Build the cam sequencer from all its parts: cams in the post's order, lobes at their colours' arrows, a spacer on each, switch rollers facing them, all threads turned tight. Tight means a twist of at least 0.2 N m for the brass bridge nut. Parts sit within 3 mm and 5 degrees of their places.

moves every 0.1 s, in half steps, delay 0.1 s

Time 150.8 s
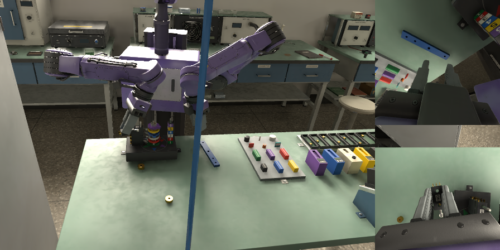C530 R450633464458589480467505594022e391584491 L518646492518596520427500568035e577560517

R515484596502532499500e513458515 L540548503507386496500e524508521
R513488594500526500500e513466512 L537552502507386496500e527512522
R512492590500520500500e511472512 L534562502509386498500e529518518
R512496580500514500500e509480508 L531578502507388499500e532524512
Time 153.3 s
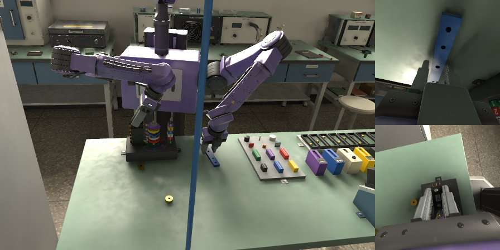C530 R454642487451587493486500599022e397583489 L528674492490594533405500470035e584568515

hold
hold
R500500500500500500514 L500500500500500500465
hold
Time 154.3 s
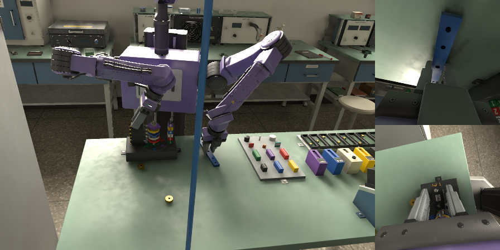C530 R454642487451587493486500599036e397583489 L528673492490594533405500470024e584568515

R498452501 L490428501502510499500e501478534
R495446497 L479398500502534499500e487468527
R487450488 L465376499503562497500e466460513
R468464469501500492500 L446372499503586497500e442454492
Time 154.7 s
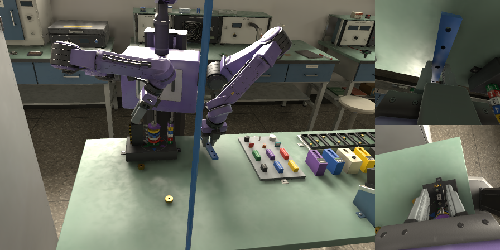C530 R453635487451587493486500599036e397578492 L526660492495594534401501483024e582563520

R448478450502500485500 L429378498505602496500e425452475
R431492433503500473500 L414390498503610495500e406454462
R419502422504500465500 L400402497503612495500e392458456
R414514416504500459500 L387416498503614495500e383464454
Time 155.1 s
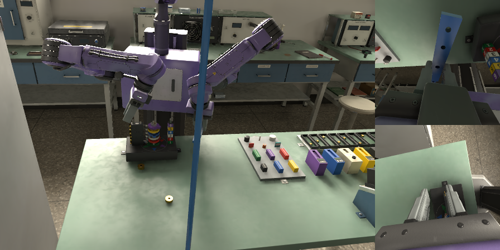C530 R445632478461592495486500599036e383580496 L514642492516593532407503537024e570556516

R412522415506500458500 L378428497503614495500e377472453
R414536416506500458500 L371442498502614496500
R416548419506500458500 L368454498502612496500
R426564427503500460500 L363468498500604497500
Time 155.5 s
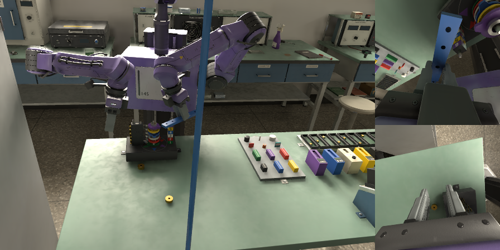C530 R432637465483599498486499599036e366591502 L495632491534592517445505583024e550552509

R436576439504500465500 L361480499500592497500e373508464
R455574457502500475500 L380496499499566498500e393516469
R472562474 L408510498500540500500
R489540488 L445514498
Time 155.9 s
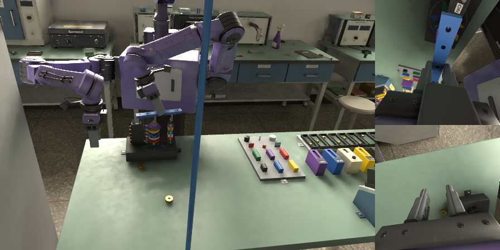C530 R423648457499600501486499599036e358602508 L476630490540592502483506598024e533553504

R499520496 L475510498
hold
hold
hold
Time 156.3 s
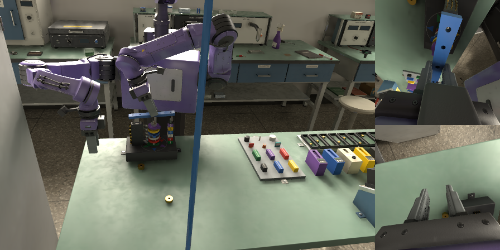C530 R423651456500600500486500599036e357603508 L473631490540592501486505599024e530554503

L500506500499500498500
L500512500
L500518500499502498500
L500518500
L500520500
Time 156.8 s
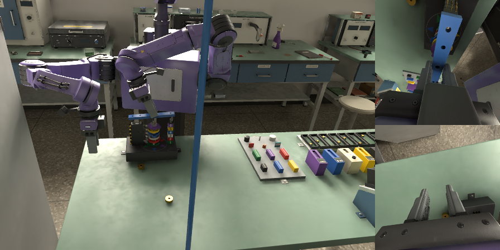C530 R423651456500600500486500599036e357603508 L473633490540592500486506599024e529555502

L500520500
L500522500
L500522500501500502500
L500522500507498508500
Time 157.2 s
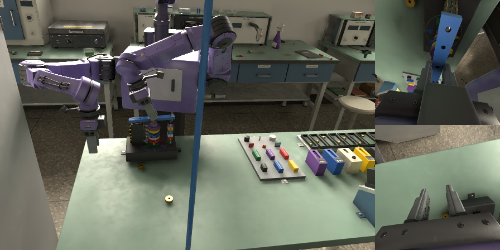C530 R423651456500600500486500599036e357603508 L473636490540592500486506599024e528556501

L500520500511500512500
L500512500509500513500
L500506500
L500502500
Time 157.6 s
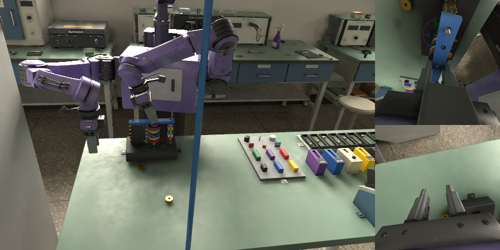C530 R423651456500600500486500599036e357603508 L473639490535594504486501599024e532558499

hold
hold
hold
L500502500500500500512
hold
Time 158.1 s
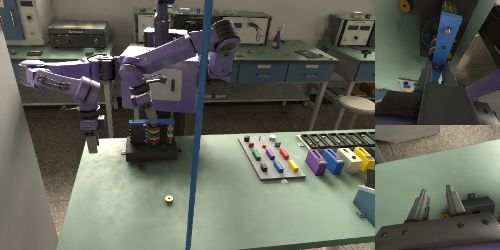C530 R423651456500600500486500599036e357603508 L473639490535594504486501599034e532558498

hold
hold
L500496500
L500492500
L502482499
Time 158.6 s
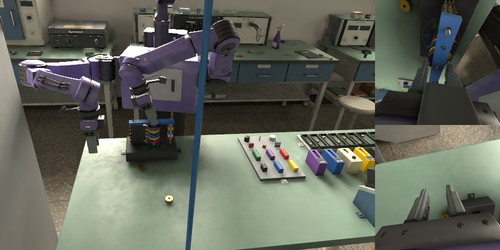C530 R423651456500600500486500599036e357603508 L473639490535594504486501599036e532558498

L502468496e511494506
L505466482501496502500
L510474457500492503500
L519492425500474506500
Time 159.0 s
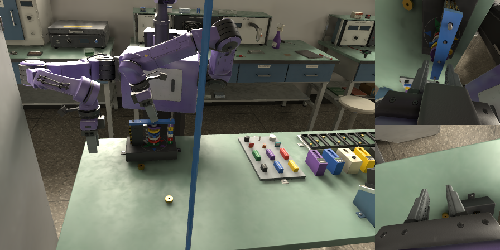C530 R423651456500600500486500599036e357603508 L473634488534594505484501599036e534557499

L529510393498452510500e531522475
L533524370495428515500e537530470
L536536359492412518500e538534467
L538544355487402519500e535534470
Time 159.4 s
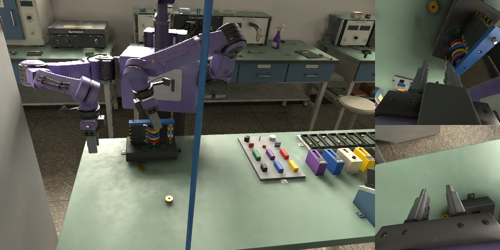C530 R423651456500600500486500599036e357603508 L478637470525596512455500589036e538561495

L539550357485398519500e530534471
L538554358482396516500e522534473
L538562358481394514500e513536473
L536568362478394511500e500536473
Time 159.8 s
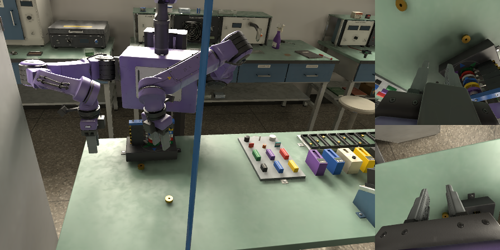C530 R423651456500600500486500599036e357603508 L484645449509599514415500553036e542567491

L535576366475394508500e492536473
L531588375476402505500
L528600386479412503500
L522600409483434502500
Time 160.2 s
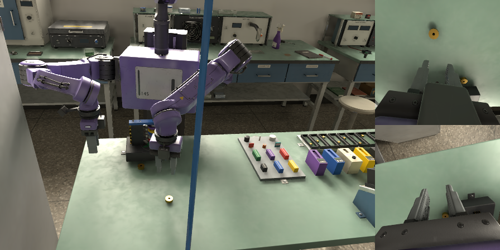C530 R423650456500600500486500599036e357603508 L489658429500600505400500503036e540573486

L515590439487458501500
L508566467
hold
hold
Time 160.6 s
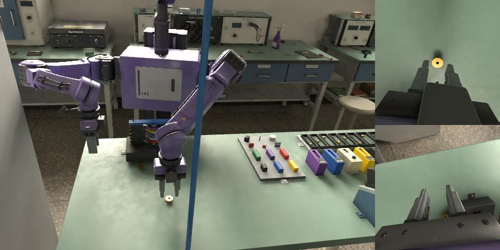C530 R423651456500600500486500599036e357603508 L491669421500600500401500484036e537579482

hold
hold
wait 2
L500512500500498500500
L501522502502498499500
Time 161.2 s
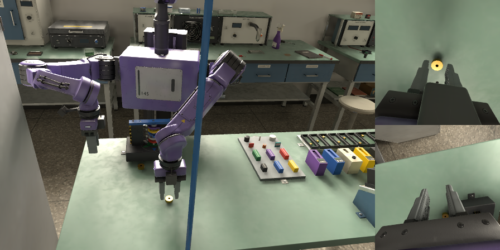C530 R423651456500600500486500599036e357603508 L491670421500600500401500484036e537579482

L501528502
L500524500
L500516500
hold
